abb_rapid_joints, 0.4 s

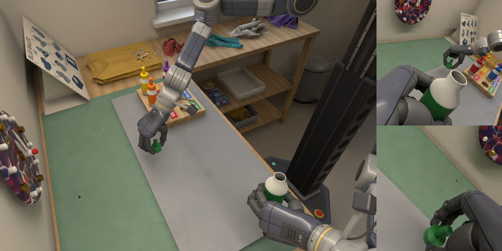R joints 23 82 -108 61 67 -39 41, 667 -108 90, 0 1 -100, 98 22 0, 24, tips 15 25 124, 25 65 126, 6 65 125, -10 40 61, -21 40 55. L joints 33 51 -6 54 76 -112 -11, 522 245 234, -45 -74 -49, -86 52 1, 19, tips 15 -28 124, 23 -60 125, 6 -64 125, -10 -43 56, -22 -41 51. Torso joints 630. Base. Camera 804 423 731, -31 -63 -71, -89 45 -1
T_ROB_R: MoveAbsJ [22.9,82.4,-107.6,61.0,67.0,-39.1,41.3], vmax, fine, tool0;
T_ROB_R: g_MoveTo 24.4;
T_ROB_R: Set_thumb [15.0,25.3,124.3];
T_ROB_R: Set_index [24.6,64.7,125.7];
T_ROB_R: Set_middle [6.0,64.6,125.0];
T_ROB_R: Set_ring [-9.7,40.1,60.6];
T_ROB_R: Set_little [-20.8,39.6,55.2];
T_ROB_L: MoveAbsJ [32.8,51.5,-6.1,54.0,75.5,-112.2,-11.1], vmax, fine, tool0;
T_ROB_L: g_MoveTo 19.2;
T_ROB_L: Set_thumb [14.7,-27.9,123.6];
T_ROB_L: Set_index [23.3,-60.1,124.8];
T_ROB_L: Set_middle [6.0,-63.9,124.7];
T_ROB_L: Set_ring [-10.5,-43.1,55.9];
T_ROB_L: Set_little [-21.8,-41.4,51.1];
Set_torso [629.7];
Set_base [0.0,0.0,0.0];

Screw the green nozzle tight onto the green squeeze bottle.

T_ROB_R: MoveAbsJ [33.2,90.6,-98.2,72.8,88.0,-45.3,9.1], vmax, fine, tool0;
T_ROB_R: g_MoveTo 8.7;
T_ROB_R: Set_thumb [17.9,58.6,111.1];
T_ROB_R: Set_index [21.2,45.9,118.7];
T_ROB_R: Set_middle [5.2,49.8,118.2];
T_ROB_R: Set_ring [-9.7,41.1,56.8];
T_ROB_R: Set_little [-21.1,40.6,52.5];
T_ROB_L: MoveAbsJ [29.8,43.1,-16.0,66.1,82.6,-104.8,-4.0], vmax, fine, tool0;
T_ROB_L: g_MoveTo 3.5;
T_ROB_L: Set_thumb [16.7,-41.9,120.6];
T_ROB_L: Set_index [22.3,-54.1,122.8];
T_ROB_L: Set_middle [6.0,-56.9,121.7];
T_ROB_L: Set_ring [-10.7,-43.5,55.6];
T_ROB_L: Set_little [-21.4,-41.4,51.1];
